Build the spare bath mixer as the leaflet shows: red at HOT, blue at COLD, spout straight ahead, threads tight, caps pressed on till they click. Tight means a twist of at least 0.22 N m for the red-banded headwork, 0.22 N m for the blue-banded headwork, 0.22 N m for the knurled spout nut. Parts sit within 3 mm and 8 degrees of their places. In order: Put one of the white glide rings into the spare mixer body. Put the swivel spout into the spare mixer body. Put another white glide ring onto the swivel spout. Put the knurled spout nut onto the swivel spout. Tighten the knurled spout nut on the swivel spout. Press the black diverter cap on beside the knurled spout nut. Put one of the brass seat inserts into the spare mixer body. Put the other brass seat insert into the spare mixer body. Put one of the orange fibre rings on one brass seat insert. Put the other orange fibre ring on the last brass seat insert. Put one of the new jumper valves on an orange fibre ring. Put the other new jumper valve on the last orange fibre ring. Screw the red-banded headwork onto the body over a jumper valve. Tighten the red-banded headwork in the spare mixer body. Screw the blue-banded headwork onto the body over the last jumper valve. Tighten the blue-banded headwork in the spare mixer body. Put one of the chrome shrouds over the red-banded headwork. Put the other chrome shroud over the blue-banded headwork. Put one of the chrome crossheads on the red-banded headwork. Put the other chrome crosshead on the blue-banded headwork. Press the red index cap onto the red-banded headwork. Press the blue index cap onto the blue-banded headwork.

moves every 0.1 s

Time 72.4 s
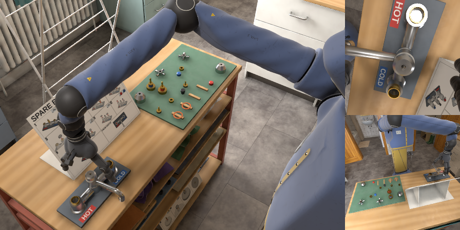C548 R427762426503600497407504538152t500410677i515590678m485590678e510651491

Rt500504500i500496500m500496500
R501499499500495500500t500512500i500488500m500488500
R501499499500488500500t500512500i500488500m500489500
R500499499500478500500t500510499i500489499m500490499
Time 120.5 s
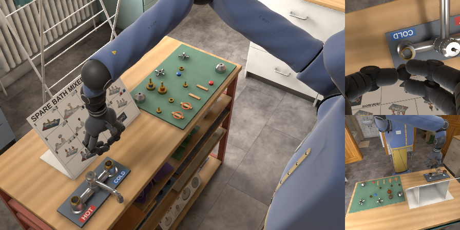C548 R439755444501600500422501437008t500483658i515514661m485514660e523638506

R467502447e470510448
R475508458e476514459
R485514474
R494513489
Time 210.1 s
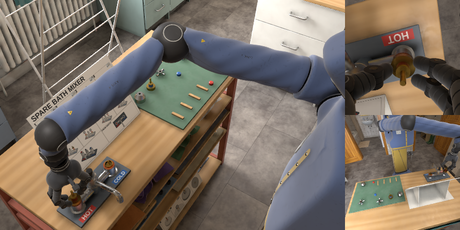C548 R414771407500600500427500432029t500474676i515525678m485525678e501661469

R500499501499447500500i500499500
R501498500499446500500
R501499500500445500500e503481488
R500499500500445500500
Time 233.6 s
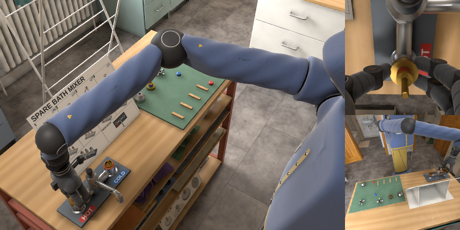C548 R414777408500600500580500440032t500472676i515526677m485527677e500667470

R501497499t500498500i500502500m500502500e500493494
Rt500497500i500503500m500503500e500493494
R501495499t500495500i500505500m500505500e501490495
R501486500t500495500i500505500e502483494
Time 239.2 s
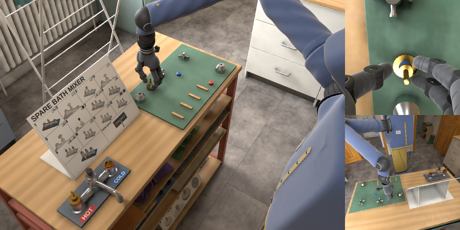C548 R473785562500600500580500440027t500475677i515524678m485524678e575658564

R500498499t500505500i500495500m500495500
Rt500505500i500495500m500495500
Rt500505500i500495500m500495500
Rt500505500i500495500m500495500
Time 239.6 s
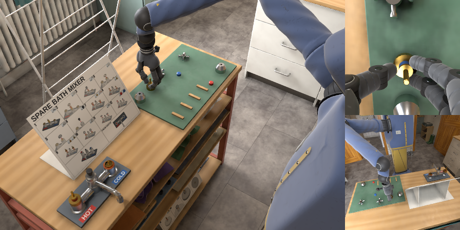C548 R473785562500600500580500440015t500481677i515519678m485518678e575658564

Rt500505500i500500499m500494500
Rt500502500i500501500m500494500
Rt500509496i500491497m500493497
Rt500518491i500484494m500487493
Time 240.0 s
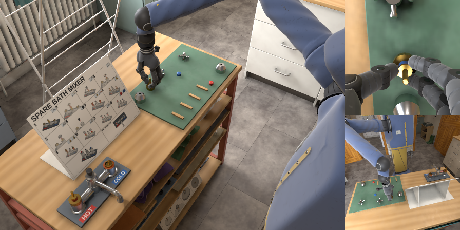C548 R473785562500600500580500440010t500484676i515517678m485515678e575658564

R501493498t500520491i500483494m500485493
R500481497t500519491
R500469487500495500500t500520491i500483494m500484494
R499462471500487500500t500521490i500482493m500483493
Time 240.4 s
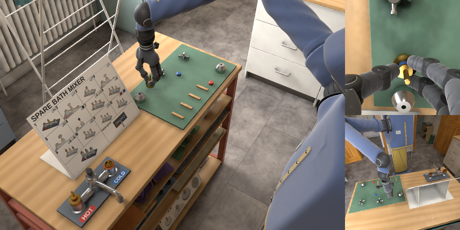C548 R473777559500600500583500444008t500485676i515516678m485515678e576655563

R497462456500477500500t500524488i500480492m500481492
R496467446500468500500t500526487i500478491m500479491e489473485
R494473441500463499500
R492477439500461499500t500525487
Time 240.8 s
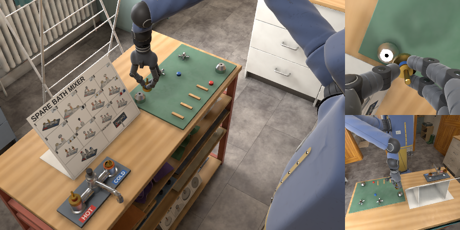C548 R471765537500600501599500488007t500486676i515516678m485514678e573643558

R490481439499461500500m500479490
R490483440499461500500e476482477
R489484439499462499500e474481474
R487485437499462499500e471482471
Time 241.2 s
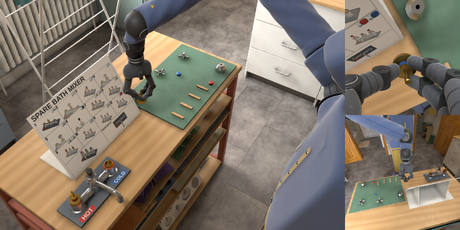C548 R466758512500600500590500543007t500485676i515516678m485514678e564634548

R485488438499462500500e471485470
R484488439499461500500
R484490439500461500500
R482492439499462500500
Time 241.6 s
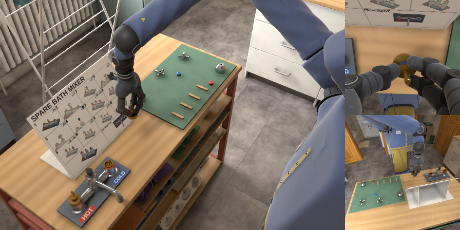C548 R459755486500600501553499585007t500485676i515516678m485514678e551627534

R481493439499462500500e469489460
R479495440499462501500e469489457
R479498440500461501500
R477502441500461500500
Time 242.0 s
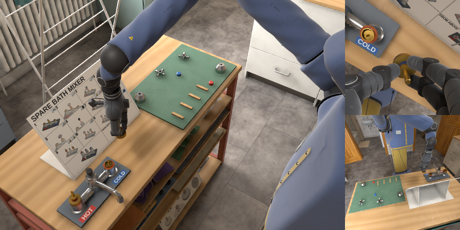C548 R449754461500600501499499600007t500485676i515516678m485514678e537622515

R477508445499466500500
R478516450499474500500
R483521463499483501500
R491522479
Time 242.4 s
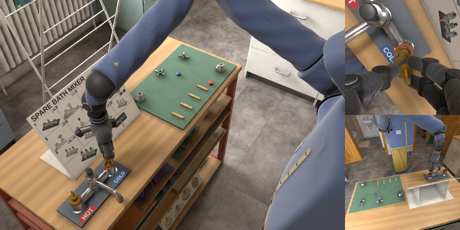C548 R440761443501600500465500594007t500485676i515516678m485514678e525624498

R497515493
R500507499500500501500
hold
hold
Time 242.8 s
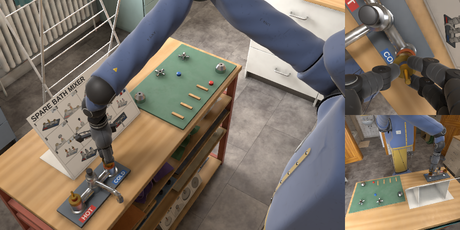C548 R440765443500600500464500593007t500485676i515516678m485514678e523627497

hold
R501498500501501502500
R501499501504501504500i500478489
R500499501504501505500
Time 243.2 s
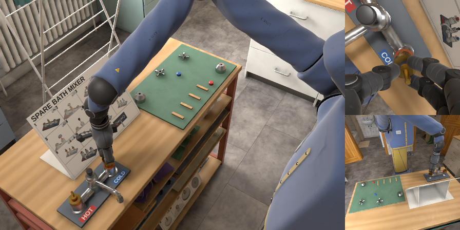C548 R440765443496600503465496594007t500485676i515516678m485514678e523626497

R501501498
R501502499501500501500
R500503499
R500503499
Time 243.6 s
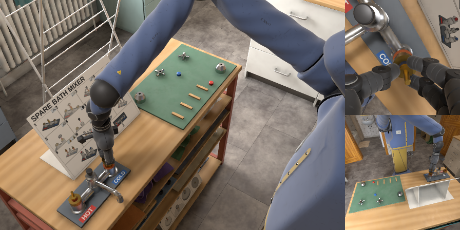C548 R440766443495600504466494594007t500485676i515515677m485514678e523626496

R501503498
R501502499
R500502499
R500502499
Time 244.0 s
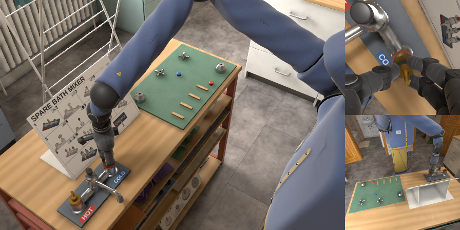C548 R440768443495600504466494594007t500485676i515515677m485514678e522628497

R501503498
R501503498
R501503498
R500502499
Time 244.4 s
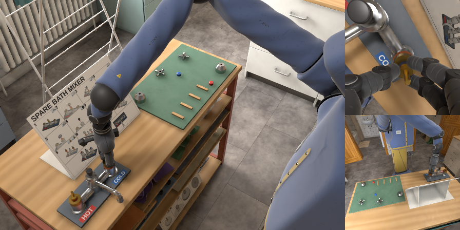C548 R440770443495600504466494594007t500485676i515515677m485514678e522629497

R500502499
R500502499
R501503498
R501502498
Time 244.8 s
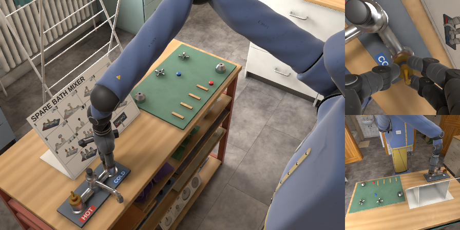C548 R440771443495600504466494594007t500485676i515516677m485514677e521630497

R501501499
hold
hold
R501501499500505500500
R501501499500512500500
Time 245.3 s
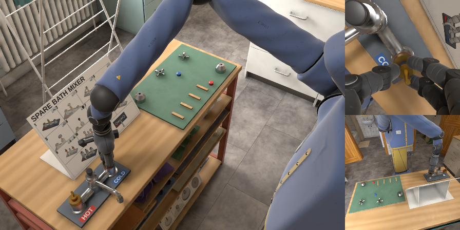C548 R440771443495600504470494595007t500485676i515516677m485514677e521630497

R500501499500522499500e494511498
R499501498501531499500
R499501498501542500500
R498501499501551500500
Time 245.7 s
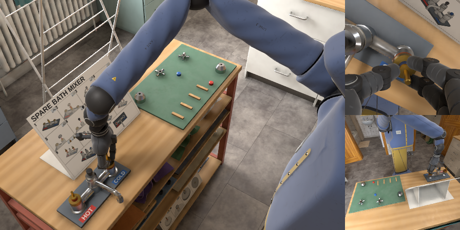C548 R439771443498600506520494598007t500485676i515515677m485514677e519635497

R498501500500555500500
R498501500501555500500
R499501500501555500500e493525505
R499501500501555500500
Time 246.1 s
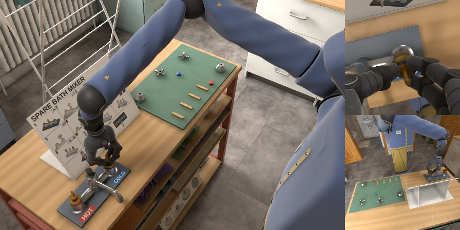C548 R438771443503600505583494555007t500485675i515516677m485514677e517644500

R499501501501555500500
R500501502501556500500
R500501502500555500500e498525512
R501501502500554500500
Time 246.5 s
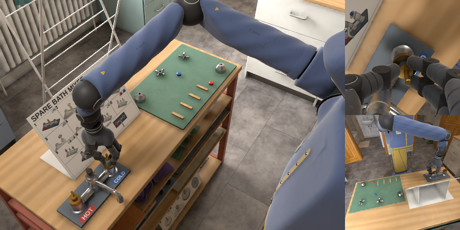C548 R438771445506600501598494479007t500486675i515516677m485514677e516654505

R501501501500553500500
R502501501501551499500
R502501501501550499500e502519511
R503501500500551500500
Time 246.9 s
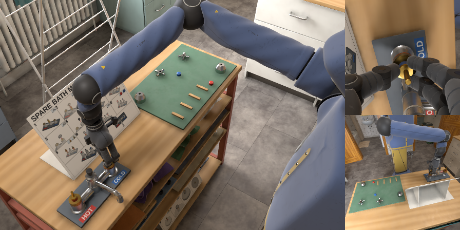C548 R438771445506600497558494419007t500486675i515516677m485514677e517662511

R503501500500551500500
R503501500500549499500
R503501499500548499500
R503501498500548500500e504518511
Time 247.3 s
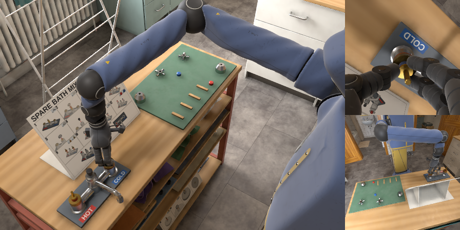C548 R439771446502600494492494401007t500486675i515516677m485514677e520670518

R503501498500546500500e504512509
R503501498500544500500e503498504
R503501498500544500500t500524488i500478490e503499504
R503501497500546500500
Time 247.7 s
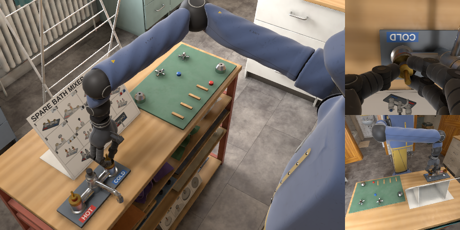C548 R440771446498600494433494426007t500486675i515516677m485514677e522670521

R503501497500547500500
R503501497500546500500e500504501
R502501496500543500500e500494499
R502501496500544500500e499497498
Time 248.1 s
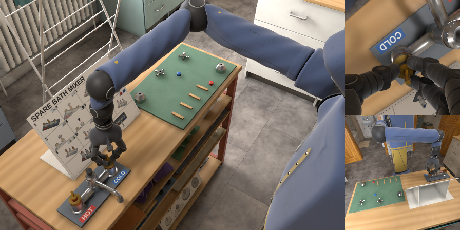C548 R440771445494600497402494481007t500486675i515516677m485514677e522671522

R502501496499546500500e497507497
R501501496499542500500e497511498
R501501497500525500500
hold
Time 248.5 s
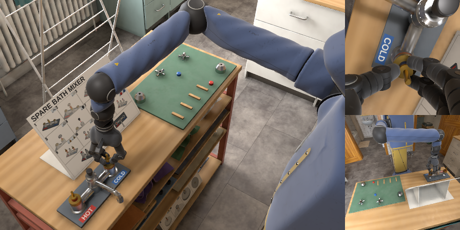C548 R440771444493600499404494528007t500486675i515516677m485514677e521673521

R501501498500501500500
hold
R501498499
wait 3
R501501498t500518492i500483493m500484494e499498498
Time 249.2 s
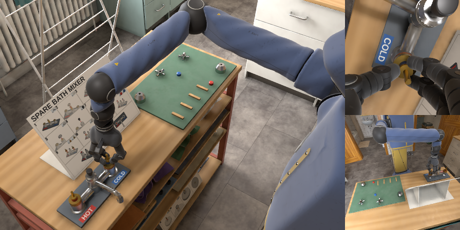C548 R440771444493600499404494528007t500486675i515516677m485514677e521673521

R501502498500499500500t500506498i500494498m500495498e499493497
R501502498500498500500t500499500i500501500m500501500e500491498
R501502498500497499500t500498500i500502500m500502500e499493497
R499501499501493496500t500497500i500502500m500502500e495502493
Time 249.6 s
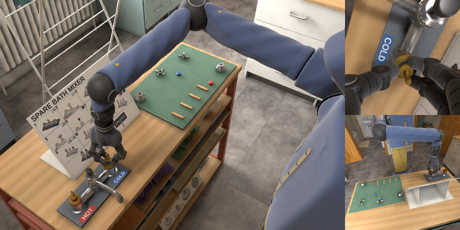C548 R441771444494600499404494526011t500484676i515518678m485516678e521669520

R498501499502487494500t500496500i500503500m500503500
R498501499502473495500t500492500i500507500m500508500
R498500499501460498500t500492500i500508500m500510500
R500500499500452499500i500509501m500511501e499489495
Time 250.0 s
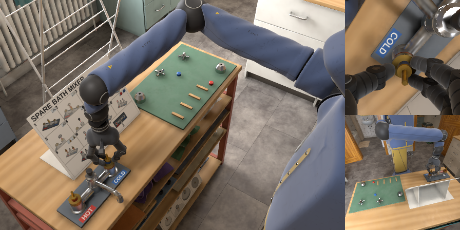C548 R440772445500600500401500490023t500476676i515522677m485521677e519667516

R500500499500449500500i500507501m500508501
R500500499500448500500t500500501i500501501m500507502
R500500498500448500500i500497500m500502501e499486493
R500498499500450500500m500497500
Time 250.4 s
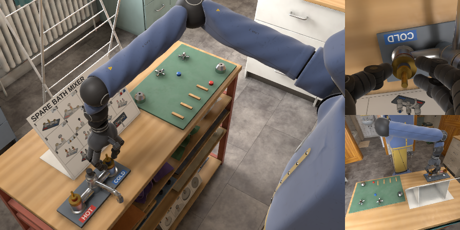C548 R440772445500600500434500425032t500474677i515527678m485529678e519661514

R500497499500450500500m500496500
R499498500500449500500i500499500e500484493
R499499500500449500500
R500499499500449500500
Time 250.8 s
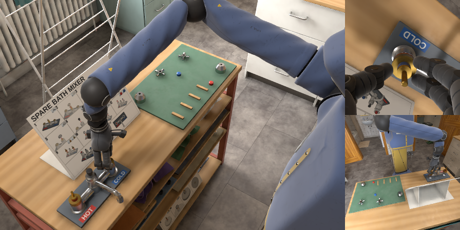C548 R439772445500600500502500400028t500474677i515525678m485525678e519654511

R500499498500449500500e500484491
R499498498500449500500
R500498498500449500500e500481488
R500499499499448500500
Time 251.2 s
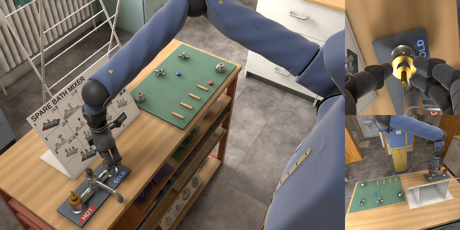C548 R439772445500600500569500428028t500474677i515525678m485525678e519646507

R500498498499448500500
R500499498500447500500e500481485
R500498497500447501500
R501498498499446501500
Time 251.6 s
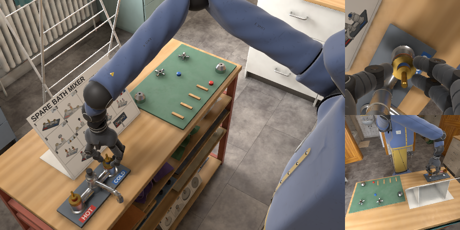C548 R439772445500600500600500496028t500474677i515525678m485525678e520637501

R501498498499447500500e501482485
R501499499500447500500
R501499498500446500500
R501499498500445500500e501481479
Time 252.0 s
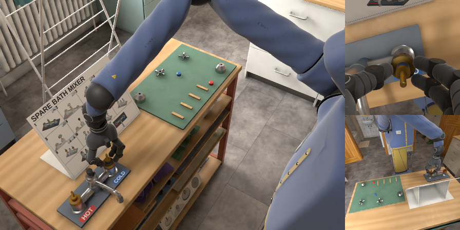C548 R439772444500600500573500568028t500474677i515525678m485525678e521628494

R501498499500445500500
R502498498499444500500
R502498498499444500500
R502499499499444501500e501483474
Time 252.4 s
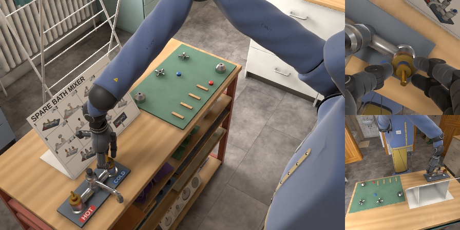C548 R439772444500600500501500600028t500474677i515525678m485525678e522620484

R502498499500445501500
R503498498500450500500
R502498498500469500500
hold
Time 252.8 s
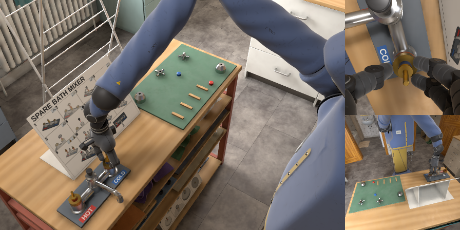C548 R440772443500600500438500579029t500474677i515525678m485525678e523613474

R500499500500499500500i500499500
hold
Rt500506500i500495500m500495500
R501499498500501500500i500495500e497506506
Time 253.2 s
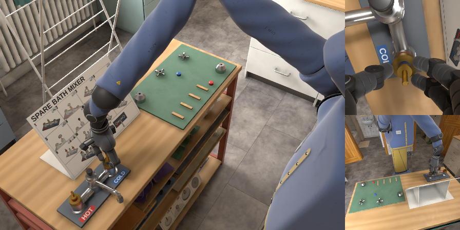C548 R440772444500600500438500578026t500475677i515524678m485524678e523613474

Rt500506500i500499500m500495500e497509511
R501500498500501500500t500506500m500499500
R501500498500502500500t500506499i500500499e497510511
R501499498500502500500t500501499i500498499m500498499e497511513
